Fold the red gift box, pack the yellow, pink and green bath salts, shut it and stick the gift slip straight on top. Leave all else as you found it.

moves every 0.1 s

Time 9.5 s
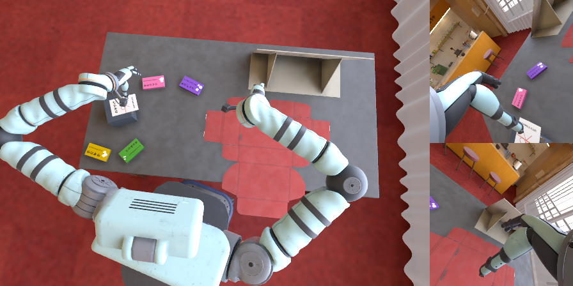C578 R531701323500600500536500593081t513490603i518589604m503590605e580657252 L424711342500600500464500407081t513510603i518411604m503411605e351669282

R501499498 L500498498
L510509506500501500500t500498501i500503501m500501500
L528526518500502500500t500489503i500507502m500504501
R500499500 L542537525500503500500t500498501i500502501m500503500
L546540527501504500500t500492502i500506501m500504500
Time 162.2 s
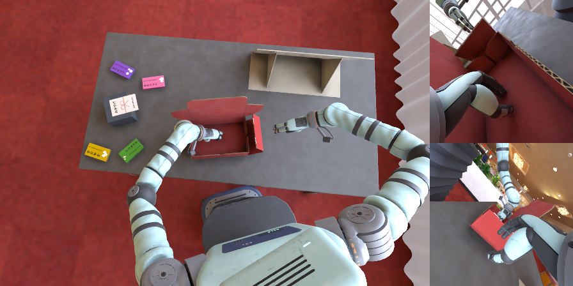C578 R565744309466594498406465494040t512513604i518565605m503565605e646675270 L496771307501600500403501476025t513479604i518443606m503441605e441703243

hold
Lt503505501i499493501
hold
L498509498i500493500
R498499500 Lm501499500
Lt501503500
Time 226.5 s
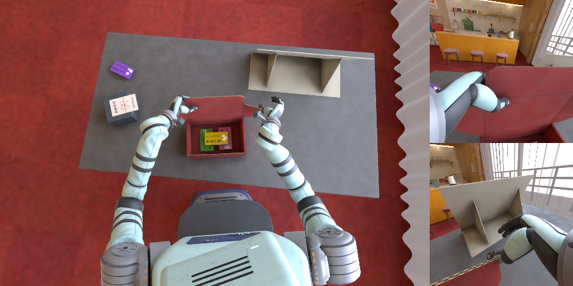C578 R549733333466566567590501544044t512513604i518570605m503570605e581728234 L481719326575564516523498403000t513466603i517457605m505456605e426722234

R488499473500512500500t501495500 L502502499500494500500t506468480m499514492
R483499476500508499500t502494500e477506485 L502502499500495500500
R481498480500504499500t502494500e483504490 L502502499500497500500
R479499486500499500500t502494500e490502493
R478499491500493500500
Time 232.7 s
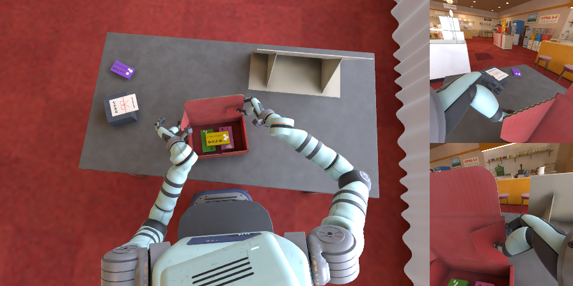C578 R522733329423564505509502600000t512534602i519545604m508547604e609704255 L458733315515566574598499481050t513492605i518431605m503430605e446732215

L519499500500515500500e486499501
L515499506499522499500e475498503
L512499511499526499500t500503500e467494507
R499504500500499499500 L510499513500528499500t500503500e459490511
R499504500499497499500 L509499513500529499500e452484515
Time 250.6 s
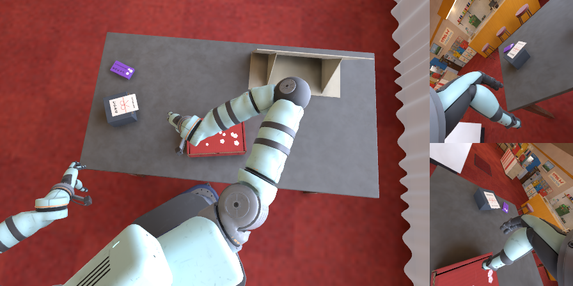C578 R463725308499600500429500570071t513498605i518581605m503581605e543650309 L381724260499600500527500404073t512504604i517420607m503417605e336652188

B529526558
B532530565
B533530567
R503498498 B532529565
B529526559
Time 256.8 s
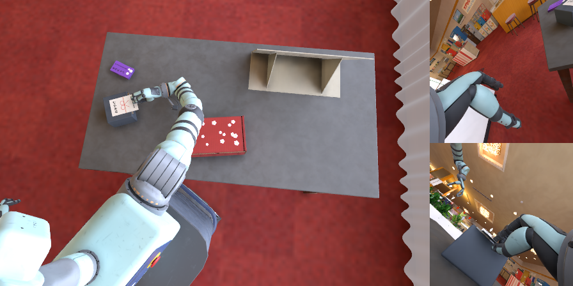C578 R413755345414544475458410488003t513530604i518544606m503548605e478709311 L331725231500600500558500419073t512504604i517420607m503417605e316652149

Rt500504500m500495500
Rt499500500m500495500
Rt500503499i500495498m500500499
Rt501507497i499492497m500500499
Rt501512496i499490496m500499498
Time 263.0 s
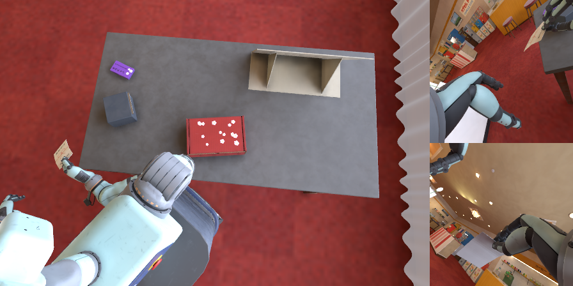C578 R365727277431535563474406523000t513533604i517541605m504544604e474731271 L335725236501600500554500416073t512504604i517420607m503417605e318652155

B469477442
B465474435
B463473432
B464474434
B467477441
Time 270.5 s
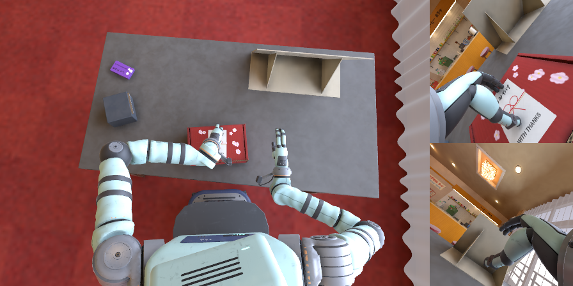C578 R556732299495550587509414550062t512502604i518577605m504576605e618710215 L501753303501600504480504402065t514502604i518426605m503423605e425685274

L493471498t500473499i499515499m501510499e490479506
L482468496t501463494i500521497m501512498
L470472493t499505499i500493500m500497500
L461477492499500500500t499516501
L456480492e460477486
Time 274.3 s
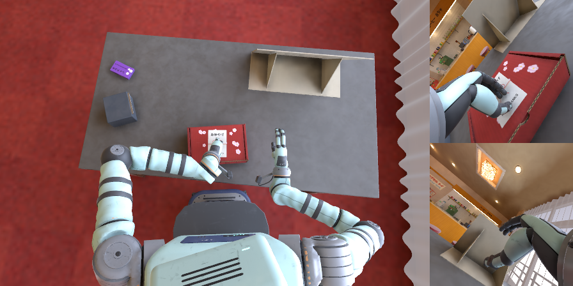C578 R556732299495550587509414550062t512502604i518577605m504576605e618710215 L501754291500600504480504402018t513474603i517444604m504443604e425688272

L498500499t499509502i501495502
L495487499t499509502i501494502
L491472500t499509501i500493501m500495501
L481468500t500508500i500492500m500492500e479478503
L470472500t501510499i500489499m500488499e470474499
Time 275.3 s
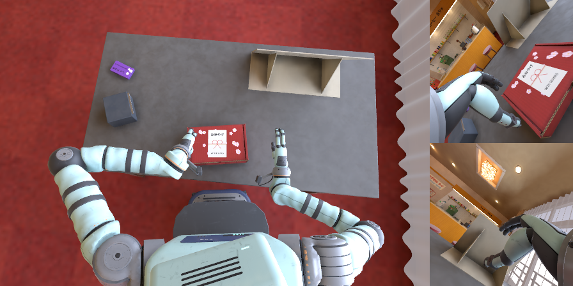C578 R556732299495550587509414550062t512502604i518577605m504576605e618710215 L474733292501600502479502402074t513504604i518418605m503418605e398667265

L458481502499500500500
L463483502
L469485501499501501500
L477489501
L485493501
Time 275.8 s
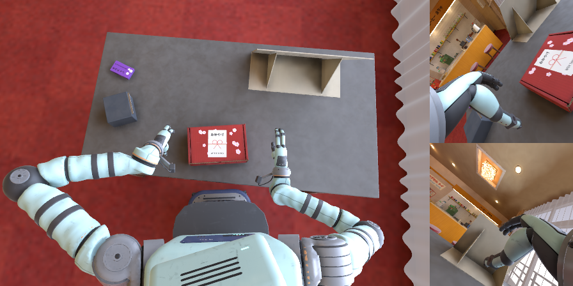C578 R555732299495550587509414550062t512502604i518577605m504576605e618710215 L455725293500600501478501402075t513505604i518417605m503417605e383655250

L493496500
L498498499
hold
hold
L500498499
B499503495
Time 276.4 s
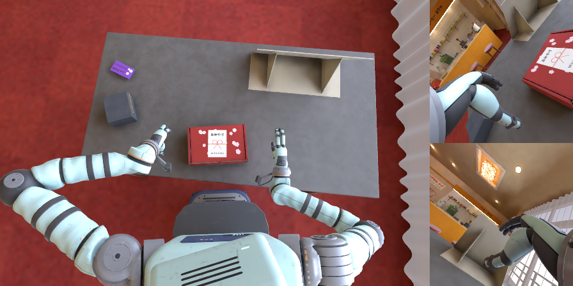C578 R555732299495550587509414550062t512502604i518577605m504576605e618710215 L453725293500600500478500402075t513505604i518417605m503417605e382654249

B498508485
B496513475
B494518466
B493523457
B492528448
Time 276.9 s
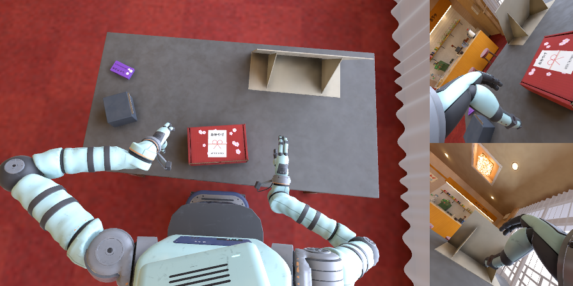C578 R558732291505550587514414549062t512502604i518577605m504576605e611710200 L456724296500600500468500405075t513505604i518417605m503417605e380654259

B491532441
B490535434
B490538429
B490540425
B489542423
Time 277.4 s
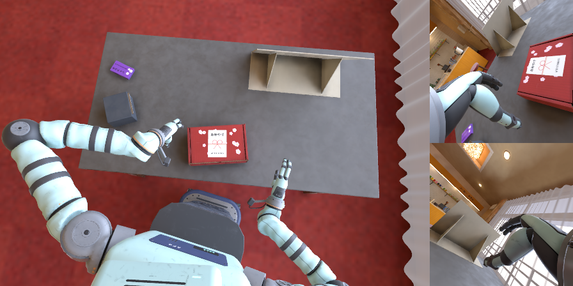C578 R560732269527550583526414543062t512502604i518577605m504576605e588710168 L462725300500600500445500416075t513505604i518417605m503417605e379654284

B489543422
B489542422
B489541423
B490540426
B491538430
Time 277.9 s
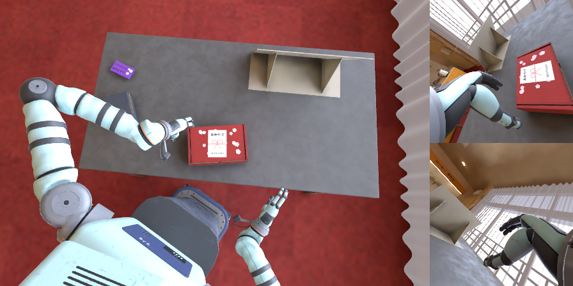C578 R554732245550550571538414534062t512502604i518577605m504576605e552710140 L470725303500600500423500436075t513505604i518417605m503417605e386654312

B491534436
B491530443
B492527450
B494522458
B495517468
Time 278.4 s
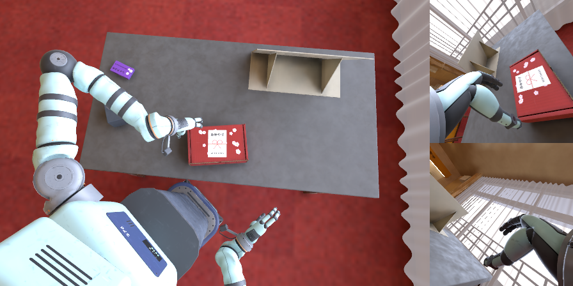C578 R546732229564550559544414525062t512502604i518577605m504576605e522710127 L476725304500600500411500454075t513505604i518417605m503417605e397654330

B496512478
B498507488
hold
hold
hold
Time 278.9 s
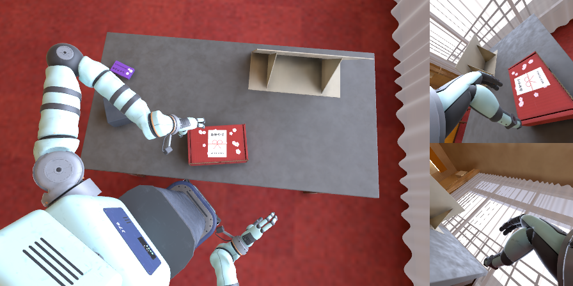C578 R544732227566550556545414523062t512502604i518577605m504576605e516710125 L478725304500600500409500458075t513505604i518417605m503417605e399654334

hold
hold
hold
hold
hold
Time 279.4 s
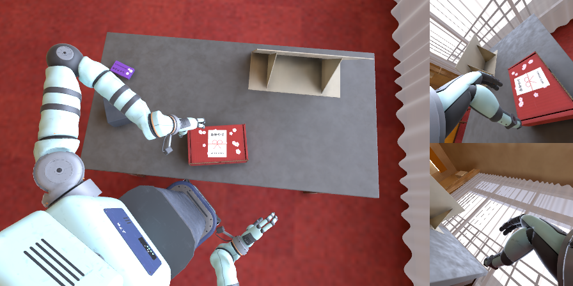C578 R544732227566550556545414523062t512502604i518577605m504576605e516710125 L478725304500600500409500458075t513505604i518417605m503417605e399654333

hold
L480504519500496500500t500501500i500499500m500499500
L460509538500491500500
L452511545500490500500
L452512545500490500500m500499500
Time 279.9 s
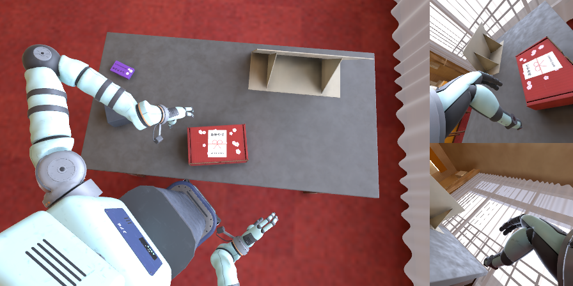C578 R545732226566550556545414523062t512502604i518577605m504576605e516710125 L464728317500600500414500449077t512506604i518416605m503416605e382650330

L454512545500490500500
L455511544500490500500
L455510544501490500500
L455511544501490501500
L454511545500490501500
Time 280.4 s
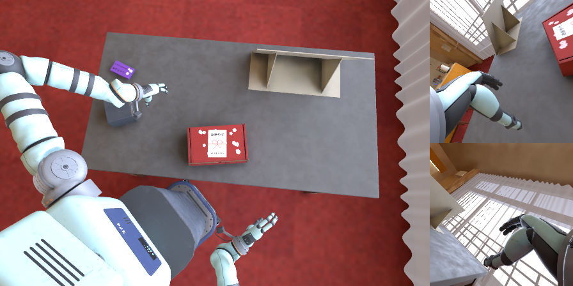C578 R545732227566550556545414523062t512502604i518577605m504576605e516710125 L439735342500600500425500433077t512506604i518416605m503416605e366643322

L454511545500490500500
L455511544501490500500
L455510544501490500500
L456510544500490500500
L457512542500490501500
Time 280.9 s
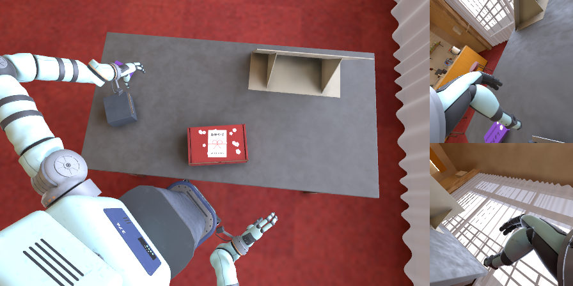C578 R544732227566550556545414523062t512502604i518577605m504576605e516710125 L413742367501600499439500421077t512506604i518416605m503416605e362642319

L461514538501491501500
L465516535501492500500
L471518530501493500500
L476520525501494500500
L481519520501495500500
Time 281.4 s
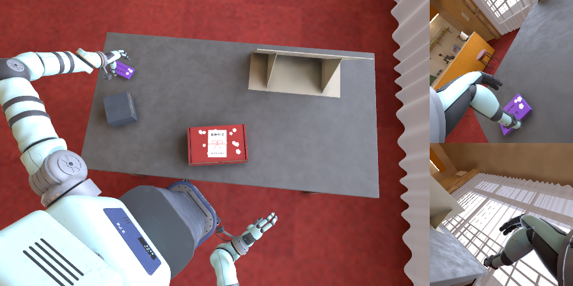C578 R544732227566550556545414523062t512502604i518577605m504576605e516710125 L394753385501600499451500413077t512506604i518416605m503416605e364653322

L485516515501496501500
L489511511501497501500
L493507507500498500500
L497503503
hold
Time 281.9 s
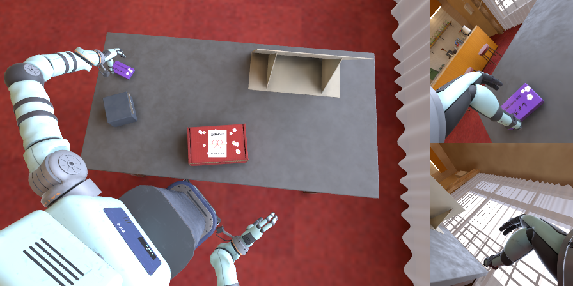C578 R544732227566550556545414523062t512502604i518577605m504576605e516710125 L388759391500600499455499411077t512506604i518416605m503416605e367661324

hold
L500497499
hold
L500498499
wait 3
L501497499
hold
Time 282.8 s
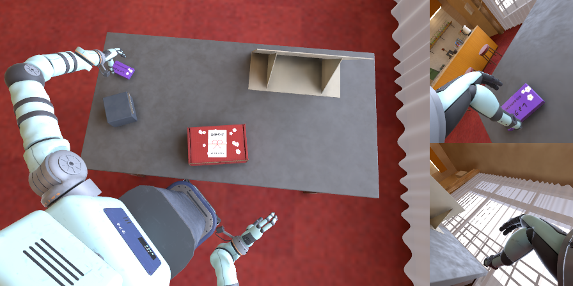C578 R544732227566550556545414523062t512502604i518577605m504576605e516710125 L388759391500600500455500411077t512506604i518416605m503416605e367661324

hold
hold
L500512498t500498500i500502500
L500526497t500494501i499505501m500502500
L500528497t500497500i500503500
L500522499t500497500i500502500m500501500
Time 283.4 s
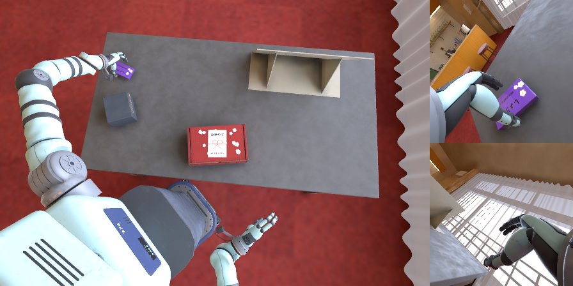C578 R544732227566550556545414523062t512502604i518577605m504576605e516710125 L389768391500600499455500411071t513502605i518420606m503417605e368670323

L500512499t500494501i500504500m500502500
Lt500497500m500505500
Lt500496500i500505500
Li500504500m500505500
Lt500497500i500504500m500505500
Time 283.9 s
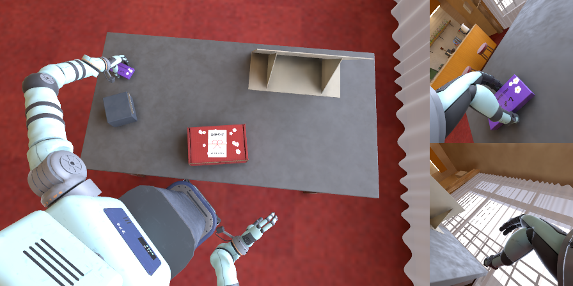C578 R544732227566550556545414523062t512502604i518577605m504576605e516710125 L389772391500600499455500411061t513497605i518425605m503422605e369674323

Lt500497500i500505500m500505500
Lt500497500m500505500
Lt500497500i500505500m500505500
Lt500502500i500499500m500505500
Li500499500m500505500
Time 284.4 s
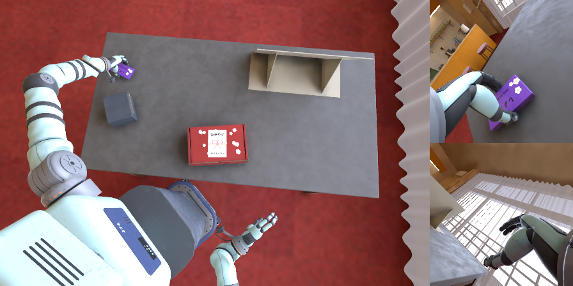C578 R544732227566550556545414523062t512502604i518577605m504576605e516710125 L389772391500600499455500411054t513495605i518429605m504429605e369674323

Lt500498500i500502500m500500499
Lt500491500i500505500m500500499
Lt501485499i500508499m500501499
L501495499i500508499m500503500
L504481498i500509499m500505500
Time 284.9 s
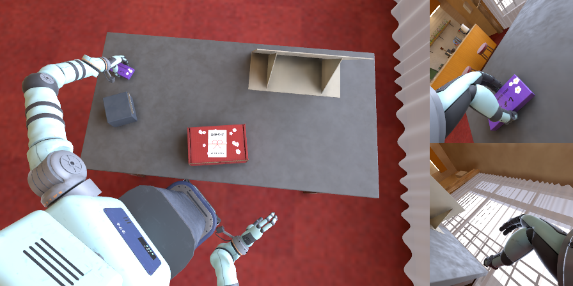C578 R544732227566550556545414523062t512502604i518577605m504576605e516710125 L389771391500600499455500411052t513493605i518430605m504429605e369673323

L510468497m500506500
L523471493
L536481489t500488499
L547490487
L554496486500501500500
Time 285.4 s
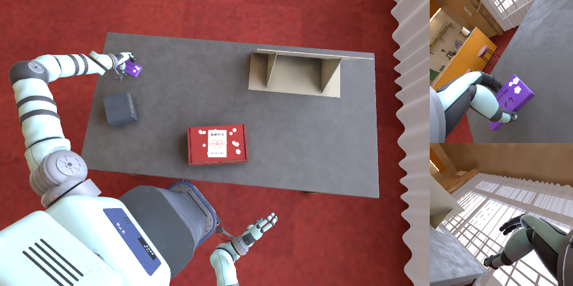C578 R544732227566550556545414523062t512502604i518577605m504576605e516710125 L404760387500600500455500410051t513494604i518431605m504430605e371660326

L557498485
L557498485
L557498484
L557498484
L557497484
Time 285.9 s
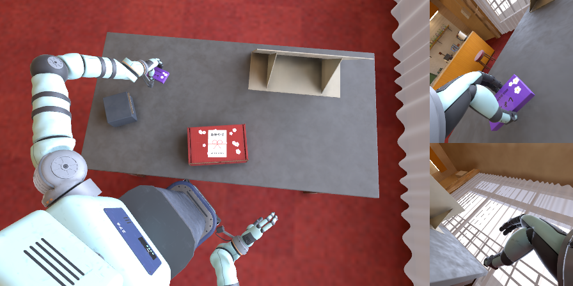C578 R544732227566550556545414523062t512502604i518577605m504576605e516710125 L436761380500600500455500411051t513494604i518431605m504430605e384662331

L556497485500501500500e533507506
L555498485e536508505
L554499486e536510502
L544503488e532513500
L532508491e527514498
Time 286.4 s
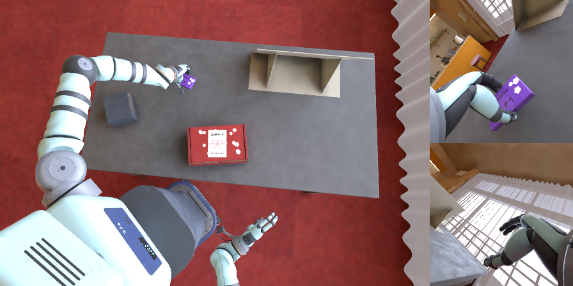C578 R545732227566550556545414523062t512502604i518577605m504576605e516710125 L465761373500600500454499411051t513494604i518431605m504430605e403667333

L517514494e518516497
L507515497e511515496
L501514498e507513497
L499510499
L499508499
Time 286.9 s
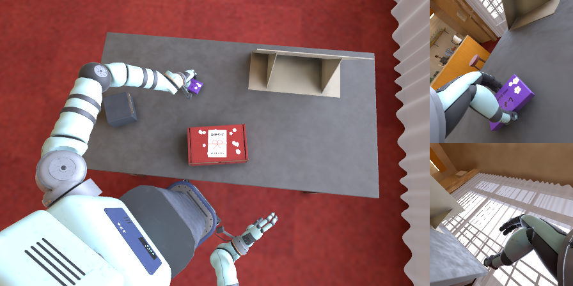C578 R544732227566550556545414523062t512502604i518577605m504576605e516710125 L470770372500600500454500411051t513494604i518431605m504430605e409674331

L500506499t500490500i499506500m500503500
Lt500497500i500502500m500501500
Lt500501500i500499500m500499500
L499498500t500501500i500499500m500499500
Lt500502500i500498500m500498500
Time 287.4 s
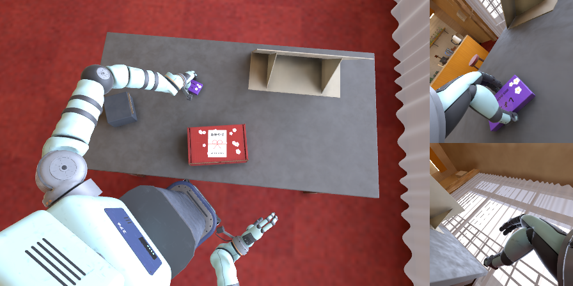C578 R545732227566550556545414523062t512502604i518577605m504576605e516710125 L470772372500600500454500411054t513496604i518429605m503429605e410676331

Lt500502500i500498500m500497500
Lt500505500i500493500m500494500
Lm500494500
Lt500503500
hold
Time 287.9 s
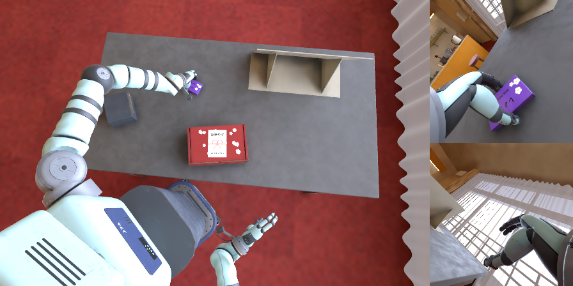C578 R545732227566550556545414523062t512502604i518577605m504576605e516710125 L470772372500600500454500411066t513501604i518422605m503422605e410676331

hold
hold
L499495499t500499500
L499473499
L499451498
L497444494e482459507
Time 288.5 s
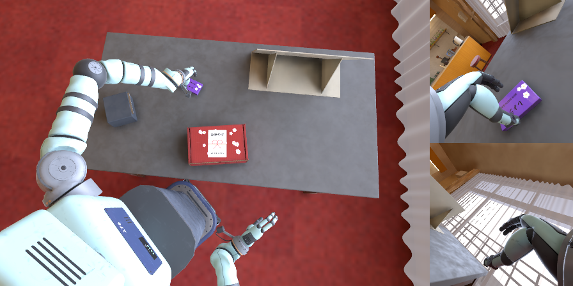C578 R545732227566550556545414523062t512502604i518577605m504576605e516710125 L470761372500600500454500411066t513500604i518422605m503422605e406668333

L493447489500501500500e479461504
L486455479500503500500e474467501
L479464469499503500500
L475469463499504500500
L473471460499504500500
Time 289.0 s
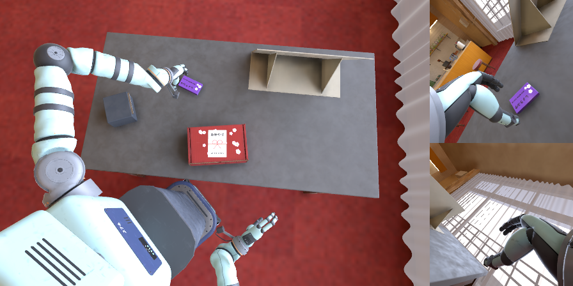C578 R545732227566550556545414523062t512502604i518577605m504576605e516710125 L461739359500600501450501413066t513500604i518422605m503422605e389651332

L472472459499504500500
L472474459500504501500
L476477463500504501500
L480480469499504500500
L485485477
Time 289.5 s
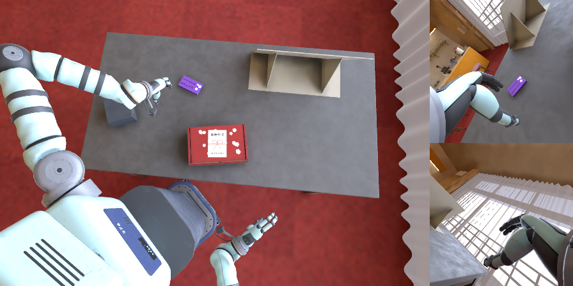C578 R544732227566550556545414523062t512502604i518577605m504576605e516710125 L448726339500600501444501417066t513500604i518422605m503422605e372641325

L489489485
L494494492499501501500
L498497496
hold
hold
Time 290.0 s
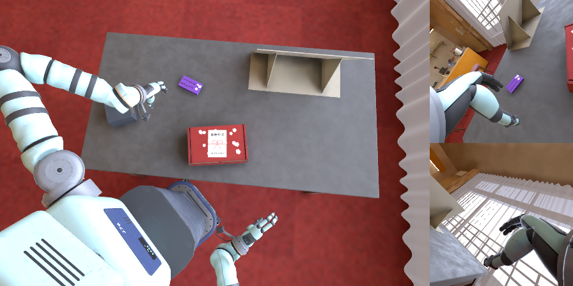C578 R544732227566550556545414523062t512502604i518577605m504576605e516710125 L445723335500600500443500418066t513500604i518422605m503422605e369639323

hold
hold
hold
hold
hold
